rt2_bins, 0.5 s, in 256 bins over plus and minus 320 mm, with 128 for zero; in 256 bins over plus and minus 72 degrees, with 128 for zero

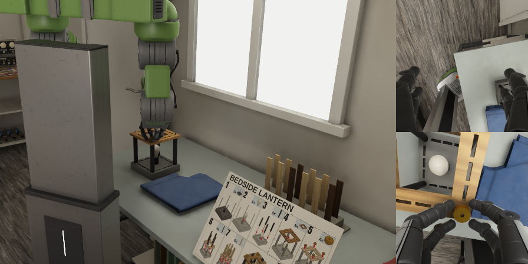R 454 1 206, 0 0 -100, -27 -96 0, 21, tips 18 -18 147, 18 18 147, -18 18 146, -18 -19 146. L 469 422 340, 0 -1 -100, 75 -66 0, 126, tips 18 74 147, 18 -74 147, -18 -74 147, -18 74 147. Base. Camera -1012 -714 826, 89 30 -34, 34 -94 4

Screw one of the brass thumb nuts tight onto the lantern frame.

0 128 128 128 128 128 193 247 128 132 128 128 124 128 128 125 128 128 131 128 128 128 128 128 128 128 0 128 128 128 128 128 128 128 128 128 128 128 128 128 128 128
